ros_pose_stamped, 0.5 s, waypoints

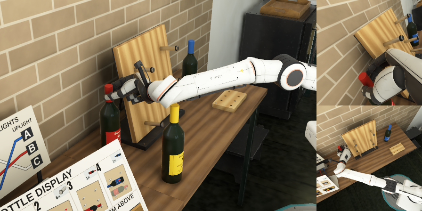R 981 -45 264, 84 -27 -47, -30 -95 0, 23, tips 21 44 176, 33 87 177, 9 88 177, -14 59 81, -31 59 73. Base. Camera 930 1244 897, -8 -88 -47, -100 8 2
pose: {position: {x: 0.9809, y: -0.0448, z: 0.2635}, orientation: {x: 0.847, y: -0.130, z: 0.510, w: 0.080}}
gripper: {position: 0.0227}
thumb: {thumb_x: 0.0213, thumb_y: 0.0438, thumb_z: 0.1758}
index: {index_x: 0.0333, index_y: 0.0873, index_z: 0.1774}
middle: {middle_x: 0.0094, middle_y: 0.0883, middle_z: 0.1770}
ring: {ring_x: -0.0144, ring_y: 0.0590, ring_z: 0.0808}
little: {little_x: -0.0309, little_y: 0.0591, little_z: 0.0730}
base: {forward: 0.0000, left: 0.0000, turn_left: 0.000}

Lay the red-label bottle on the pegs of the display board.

pose: {position: {x: 0.9700, y: -0.0414, z: 0.3250}, orientation: {x: 0.847, y: -0.133, z: 0.509, w: 0.083}}
gripper: {position: 0.0081}
thumb: {thumb_x: 0.0243, thumb_y: 0.0713, thumb_z: 0.1665}
index: {index_x: 0.0314, index_y: 0.0753, index_z: 0.1738}
middle: {middle_x: 0.0086, middle_y: 0.0752, middle_z: 0.1718}
ring: {ring_x: -0.0143, ring_y: 0.0604, ring_z: 0.0793}
little: {little_x: -0.0304, little_y: 0.0591, little_z: 0.0725}
